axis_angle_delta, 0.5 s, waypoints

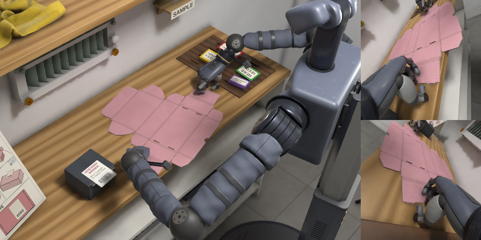R 476 -229 857, 6 10 -99, 42 90 12, 17, tips 16 24 105, 17 70 107, 6 43 74, -10 41 66, -21 39 60. L 476 233 857, 5 -11 -99, -42 90 -12, 18, tips 16 -24 105, 17 -70 107, 6 -43 74, -10 -40 66, -21 -39 60. Base. Camera -165 1223 2268, 33 -63 -70, -87 -50 5

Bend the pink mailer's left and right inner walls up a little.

right position: -0.1 0.9 -0.2; rotation: -0.07 0.80 0.60 0.6; gripper: 1.8; thumb: 0.2 -0.1 0.3; index: 0.0 0.0 0.0; middle: 0.0 0.0 0.0; ring: 0.0 0.0 -0.1; little: 0.1 0.0 0.0
left position: 0.1 -0.9 -0.2; rotation: 0.27 -0.26 0.93 0.6; gripper: 1.9; thumb: 0.2 0.1 0.3; index: 0.0 0.0 0.0; middle: -0.1 0.0 0.0; ring: 0.0 0.1 0.0; little: 0.0 0.0 0.0
base: 0.0 0.0 0.1
